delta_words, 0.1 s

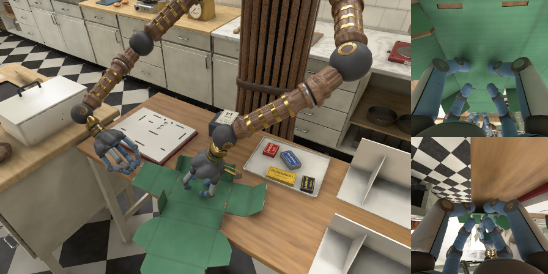R -324 809 784, 64 66 -39, 77 -49 42, 32, tips 0 -26 179, 25 0 179, 0 26 179, -26 0 179. L -55 833 704, -35 93 11, 41 26 -87, 54, tips 0 36 178, 38 0 179, 0 -37 179, -37 0 179. Base. Camera 863, -2 65 76, 100 3 0

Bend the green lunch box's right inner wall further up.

R right 4 down 1 near 5 tipaway 0t500500500i501500500m500500500r500500500 L right 2 down 11 away 2 tipaway 1 open 13t500514505i508499503m500500500r500500500 B500500500
